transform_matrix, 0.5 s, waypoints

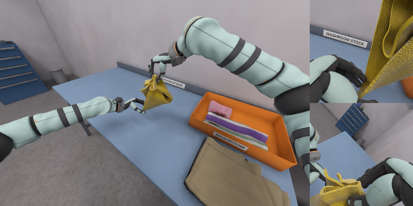R 588 -55 1131, 15 14 -98, 72 67 21, 17, tips 14 27 105, 18 46 105, 4 67 105. L 611 -3 949, -21 -84 -50, -97 25 0, 34, tips 13 -16 104, 18 -63 105, 3 -63 105. Base. Head -6 26. Camera 198 -9 1308, 78 -9 -61, -10 -100 2
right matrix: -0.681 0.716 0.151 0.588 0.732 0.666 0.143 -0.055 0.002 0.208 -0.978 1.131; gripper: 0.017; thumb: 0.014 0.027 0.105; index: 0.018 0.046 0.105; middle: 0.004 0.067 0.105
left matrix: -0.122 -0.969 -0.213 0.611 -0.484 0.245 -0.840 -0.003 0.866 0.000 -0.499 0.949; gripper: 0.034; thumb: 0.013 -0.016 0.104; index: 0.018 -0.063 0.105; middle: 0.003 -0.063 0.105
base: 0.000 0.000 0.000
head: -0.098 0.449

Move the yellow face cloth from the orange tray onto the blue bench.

right matrix: -0.682 0.716 0.151 0.588 0.732 0.666 0.143 -0.055 0.002 0.208 -0.978 1.131; gripper: 0.002; thumb: 0.013 0.032 0.104; index: 0.018 0.042 0.103
left matrix: -0.123 -0.969 -0.213 0.611 -0.484 0.246 -0.840 -0.003 0.866 0.000 -0.500 0.949; gripper: 0.020; thumb: 0.013 -0.022 0.104; index: 0.018 -0.055 0.105; middle: 0.003 -0.055 0.105
head: -0.100 0.449
